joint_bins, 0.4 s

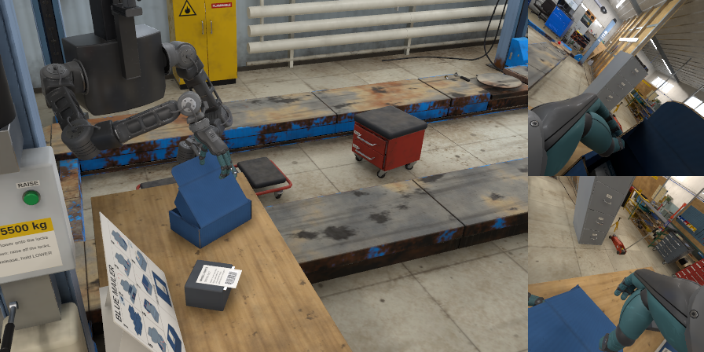R joints 72 14 -62 83 51 -89 38, 597 19 1062, -16 -6 -99, 92 35 -17, 76, tips 15 1 124, 21 92 126, 4 93 125, -12 93 121. L joints 7 28 -52 115 -56 -76 164, 518 128 942, 92 -32 -21, -33 -94 0, 0, tips 15 -35 124, 19 -50 125, 4 -50 124, -12 -53 121. Torso joints 377. Base. Camera 1816 -772 1879, -67 55 -51, 63 78 1

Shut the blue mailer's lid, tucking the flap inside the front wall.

122 143 125 167 112 96 200 200 128 129 128 128 128 128 128 128 128 128 126 128 128 128 128 128 128 128 128 0 128 128 128 128 128 128 128 128 128 128 128 128 128 128 128 128
